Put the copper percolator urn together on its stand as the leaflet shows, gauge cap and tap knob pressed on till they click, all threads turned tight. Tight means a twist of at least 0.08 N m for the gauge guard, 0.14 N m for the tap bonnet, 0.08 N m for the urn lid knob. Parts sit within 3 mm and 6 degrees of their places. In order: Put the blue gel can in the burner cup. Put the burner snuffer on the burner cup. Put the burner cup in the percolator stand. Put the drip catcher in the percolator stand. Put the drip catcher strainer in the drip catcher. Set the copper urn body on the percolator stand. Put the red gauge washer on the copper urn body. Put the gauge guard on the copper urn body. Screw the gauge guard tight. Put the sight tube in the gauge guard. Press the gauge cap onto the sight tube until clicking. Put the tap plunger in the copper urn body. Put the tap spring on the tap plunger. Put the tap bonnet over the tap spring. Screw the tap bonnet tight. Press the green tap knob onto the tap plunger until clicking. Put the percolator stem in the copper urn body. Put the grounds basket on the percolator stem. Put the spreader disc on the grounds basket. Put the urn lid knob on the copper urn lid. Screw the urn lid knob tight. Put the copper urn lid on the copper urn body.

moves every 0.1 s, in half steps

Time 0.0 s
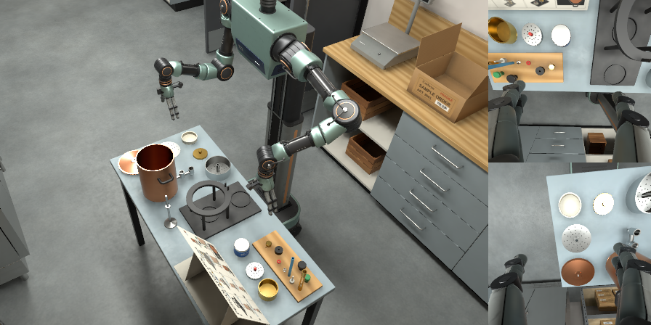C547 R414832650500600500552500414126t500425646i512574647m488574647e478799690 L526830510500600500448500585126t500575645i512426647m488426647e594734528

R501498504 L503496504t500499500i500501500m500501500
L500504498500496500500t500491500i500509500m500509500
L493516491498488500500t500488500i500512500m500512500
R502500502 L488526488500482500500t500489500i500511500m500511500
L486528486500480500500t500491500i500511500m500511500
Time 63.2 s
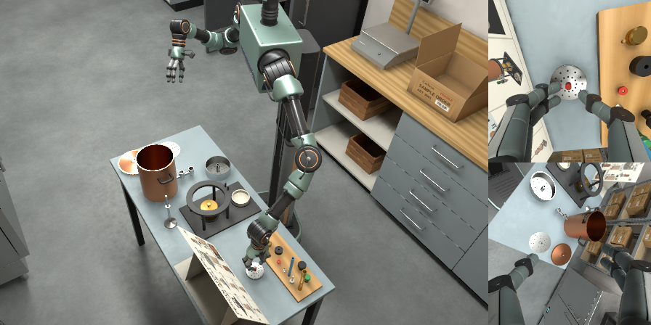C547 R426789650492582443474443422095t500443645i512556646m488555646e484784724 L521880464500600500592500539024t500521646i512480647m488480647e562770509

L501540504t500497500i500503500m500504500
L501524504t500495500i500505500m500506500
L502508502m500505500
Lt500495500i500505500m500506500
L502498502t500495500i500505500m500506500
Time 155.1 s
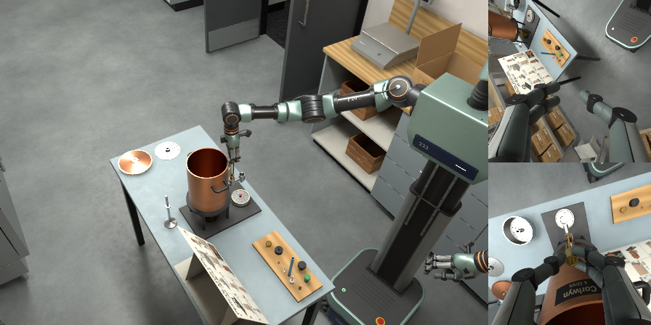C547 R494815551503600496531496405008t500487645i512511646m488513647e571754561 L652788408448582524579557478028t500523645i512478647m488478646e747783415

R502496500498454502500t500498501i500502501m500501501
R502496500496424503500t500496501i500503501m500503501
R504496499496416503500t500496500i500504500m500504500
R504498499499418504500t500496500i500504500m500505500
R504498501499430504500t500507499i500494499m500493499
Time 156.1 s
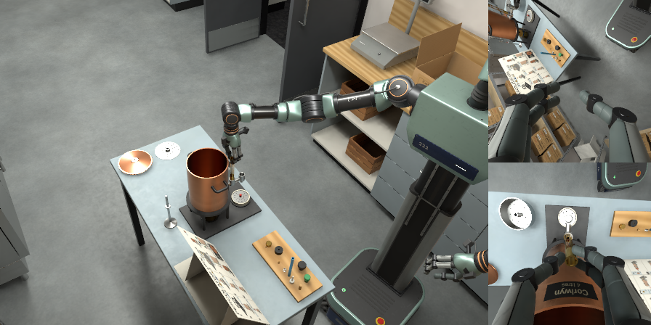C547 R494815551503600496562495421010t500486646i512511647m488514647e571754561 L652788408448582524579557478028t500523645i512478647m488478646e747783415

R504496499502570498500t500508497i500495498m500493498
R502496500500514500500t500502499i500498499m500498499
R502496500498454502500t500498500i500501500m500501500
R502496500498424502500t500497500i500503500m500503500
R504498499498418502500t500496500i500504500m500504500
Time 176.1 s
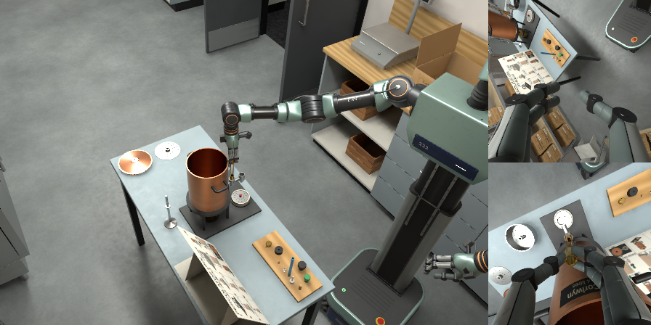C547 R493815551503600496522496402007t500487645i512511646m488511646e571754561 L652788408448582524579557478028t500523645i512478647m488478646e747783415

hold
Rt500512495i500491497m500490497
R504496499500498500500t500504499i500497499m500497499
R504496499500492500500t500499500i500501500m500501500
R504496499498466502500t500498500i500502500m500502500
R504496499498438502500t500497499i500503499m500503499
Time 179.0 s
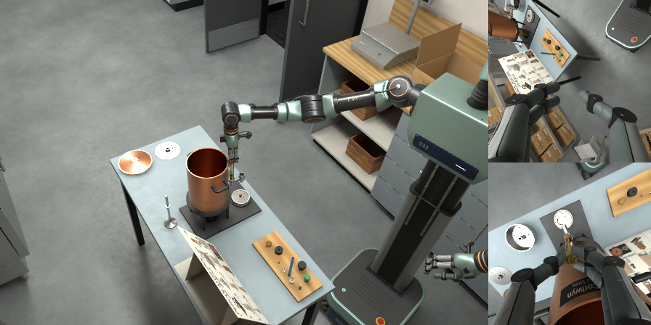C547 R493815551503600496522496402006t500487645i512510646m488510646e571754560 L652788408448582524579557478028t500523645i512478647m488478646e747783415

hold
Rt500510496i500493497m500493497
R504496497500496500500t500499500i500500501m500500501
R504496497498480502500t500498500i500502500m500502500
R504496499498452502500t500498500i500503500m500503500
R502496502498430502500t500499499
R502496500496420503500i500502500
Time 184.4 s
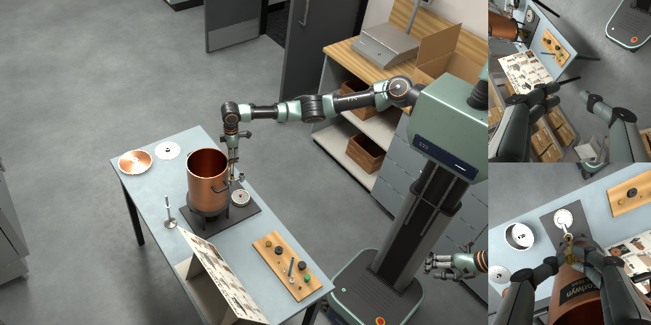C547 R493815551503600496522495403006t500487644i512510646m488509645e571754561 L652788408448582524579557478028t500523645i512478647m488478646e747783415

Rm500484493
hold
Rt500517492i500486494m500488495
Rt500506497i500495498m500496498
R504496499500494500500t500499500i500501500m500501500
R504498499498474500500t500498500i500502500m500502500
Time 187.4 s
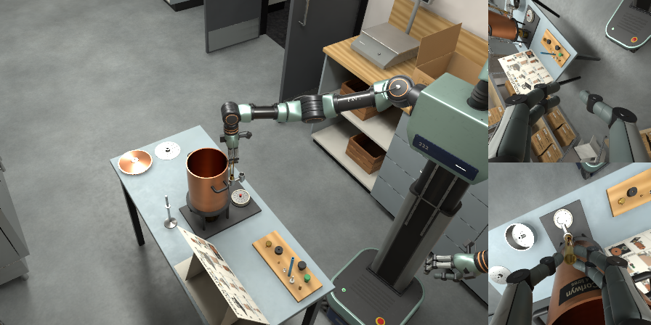C547 R493815551503600496522496403016t500481645i512515646m488513646e571754561 L652788408448582524579557478028t500523645i512478647m488478646e747783415

Rt500496500i500507500m500508500
Rt500499501m500504501
hold
hold
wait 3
R504484499
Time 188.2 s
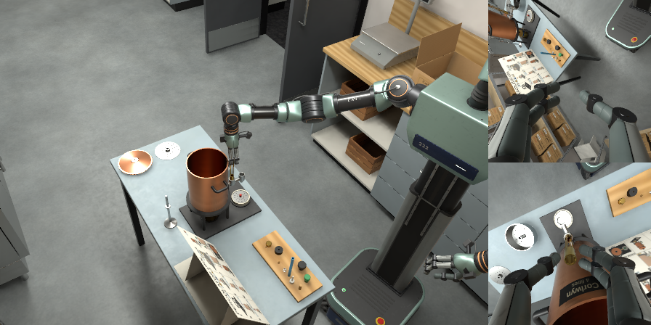C547 R493815551503600496522496403027t500478646i512522646m488521647e571754561 L652788408448582524579557478028t500523645i512478647m488478646e747783415

R504462499
R504448501
R504446501
R504458501
hold
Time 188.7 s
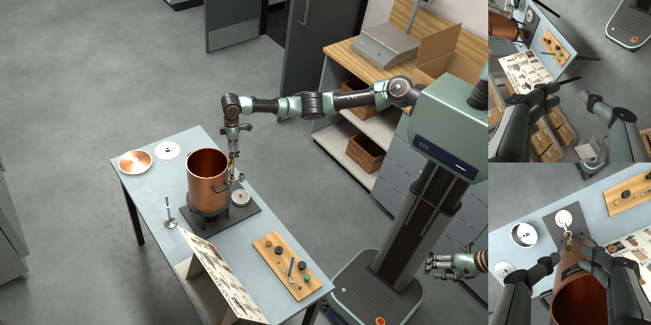C547 R493804551503600496522496403027t500478646i512522646m488521647e571752563 L652788408448582524579557478028t500523645i512478647m488478646e747783415

R504494499
hold
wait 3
R504498501
hold
hold
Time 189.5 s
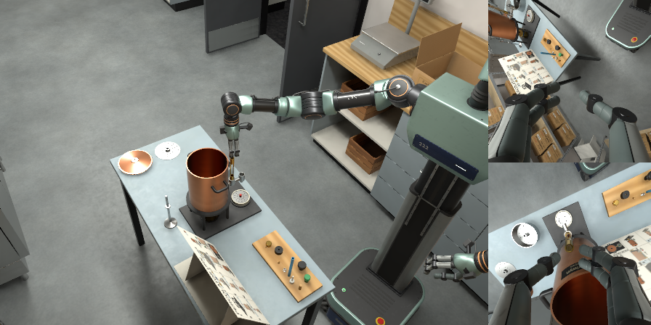C547 R494803551503600496522496403027t500478646i512522646m488521647e571752563 L652788408448582524579557478028t500523645i512478647m488478646e747783415

R519506477500496500500t500501500m500499500
R537514450498492502500i500498500
R556522425499488504500
R567526414499486504500
R570534407498486502500
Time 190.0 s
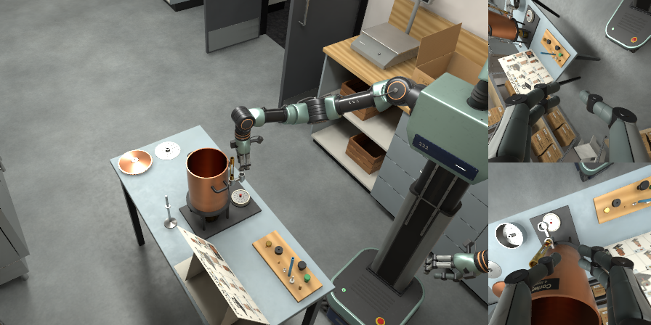C547 R505809534500600496531496405025t500479646i512520646m488521647e577762567 L652788408448582524579557478028t500523645i512478647m488478646e747783415

R567538404496484503500
R565542404497484505500
R564542408499486504500
R564544408498486502500
R564544408499484504500
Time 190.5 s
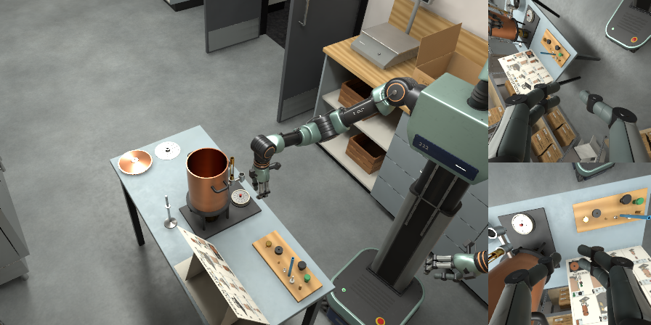C547 R522821509498600495544496410025t500479646i512520646m488520647e587777558 L652788408448582524579557478028t500523645i512478647m488478646e747783415

R565544406499484504500
R564544408499484504500
R564544410499484504500
R564546408499484504500
R562544408499486504500
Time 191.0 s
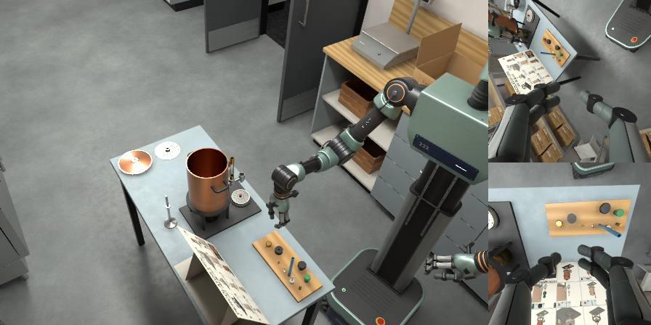C547 R537833486495600493556497417025t500479646i512520646m488520647e601789540 L652788408448582524579557478028t500523645i512478647m488478646e747783415

R564544408499486504500
R562544410499484506500
R560544413499484506500
R550536428499488504500
R535524449498492502500
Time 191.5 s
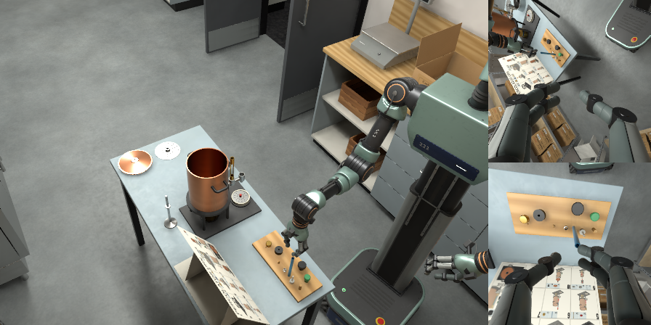C547 R554845461492599492567500426025t500479646i512520646m488520647e616792521 L653788408448582524579557478028t500523645i512478647m488478646e747783415

R519512475
R505502495
R501498504500500500500
R501498504
hold
hold
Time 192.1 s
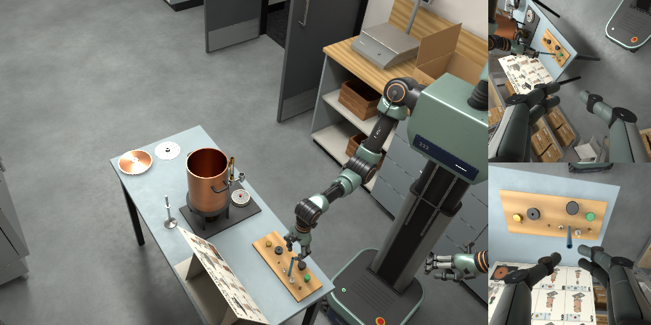C547 R555846459491599492568500427025t500479646i512520646m488520647e618792519 L652788408448582524579557478028t500523645i512478647m488478646e747783415

hold
R499498504
R497500505
hold
hold
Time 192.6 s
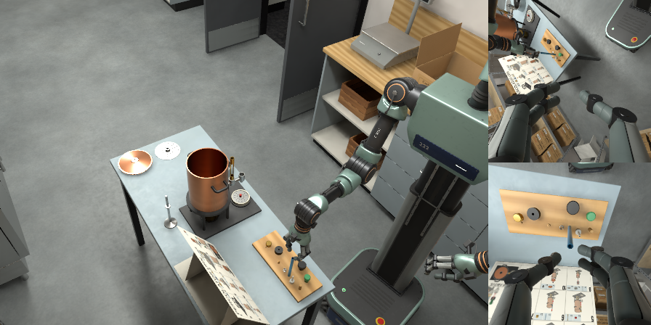C547 R555847459491599492568500427025t500479646i512520646m488520647e618791519 L652788408448582524579557478028t500523645i512478647m488478646e747783415

hold
R501518504
R501540506t500503500i500497500m500497500
R501548506500498500500t500503499i500499500m500497499
R500542502t500503500i500498500m500497500
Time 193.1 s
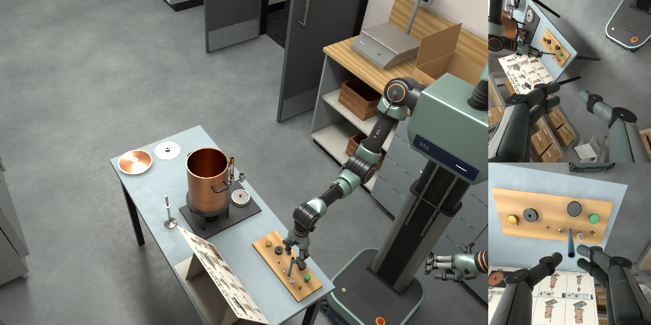C547 R555854459492599492568500427021t500480645i512519646m488519647e617792519 L652788408448582524579557478028t500523645i512478647m488478646e747783415

R500524502t500505500i500496500m500495500
R500508502
Rt500505500i500496500m500495500
Rt500505500i500496500m500495500
Rt500505500i500496500m500495500
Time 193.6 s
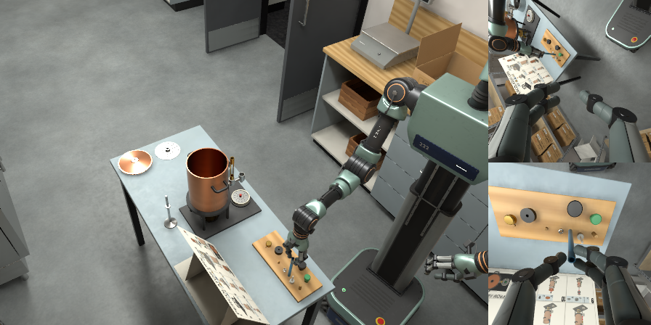C547 R555857459491599492569500427008t500488645i512514646m488512647e617791519 L652788408448582524579557478028t500523645i512478647m488478646e747783415

Rt500505500i500496500m500495500
Rt500505500i500496500m500495500
Rt500505500i500496500m500495500
Rt500501499i500499499m500499499
R502500502t500503498i500498499m500498498
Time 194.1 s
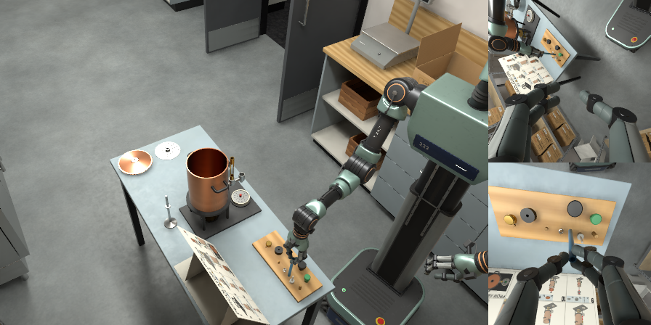C547 R555857459491599492569500427001t500491646i512511647m488508647e617791519 L652788408448582524579557478028t500523645i512478647m488478646e747783415

hold
Rt500505498i500496499m500496499
R500494502t500504499
R500474502
R501454504
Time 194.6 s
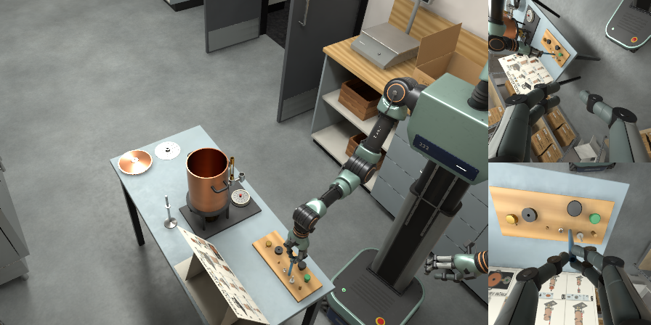C547 R555854459491599492569500427001t500491646i512511646m488507647e617791519 L652788408448582524579557478028t500523645i512478647m488478646e747783415

R499442506
R494440515500502500500
R479436535500506500500
R464434558500508500500
R455434569500508498500
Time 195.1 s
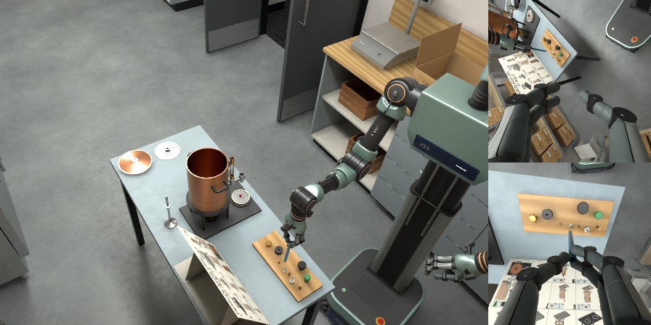C547 R549837468491599492566500425000t500491646i512511647m488507647e614792524 L653788408448582524579557478028t500523645i512478647m488478646e747783415

R453436571500508498500
R450436576500508500500
R454438575500508500500
R454440575500508498500
R452440575500508498500
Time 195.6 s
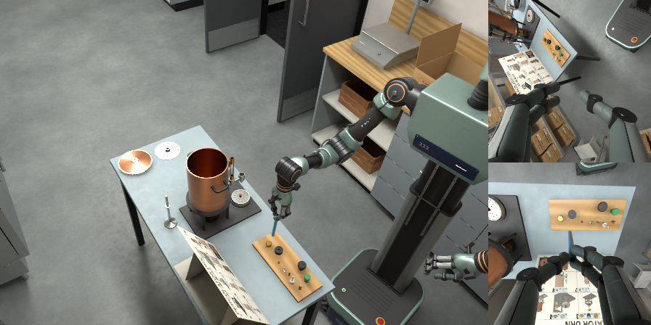C547 R536821487491599492560499420000t500492646i512510646m488507647e600788541 L652788408448582524579557478028t500523645i512478647m488478646e747783415

R452440575500508500500
R452440575500506500500
R452442575500506500500
R452442575500508500500
R454440575500508500500
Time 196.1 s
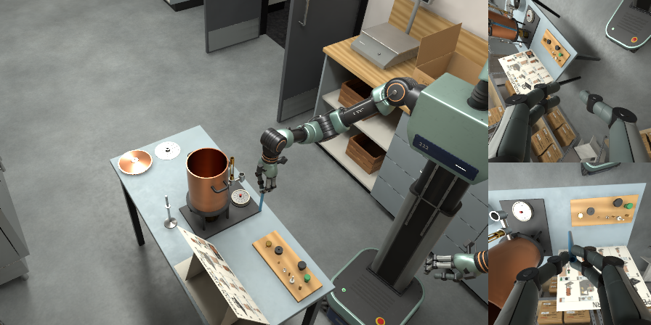C547 R523805507490599493554499416000t500492646i512510646m488507647e586776558 L652788408448582524579557478028t500523645i512478647m488478646e747783415

R454440577500508498500
R452442577500508498500
R452442575500508500500
R454442575500506500500
R454440577500506500500
